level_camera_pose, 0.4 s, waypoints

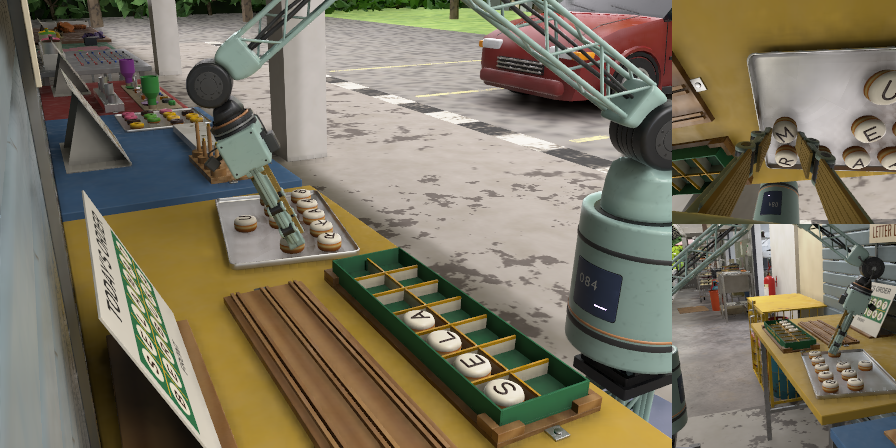R -95 487 1220, 42 91 4, -8 0 100, 48. Camera 532, 0 36 93, 100 1 0
R476622555542591504492500600048

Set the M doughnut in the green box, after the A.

R478611553542591503493500600048
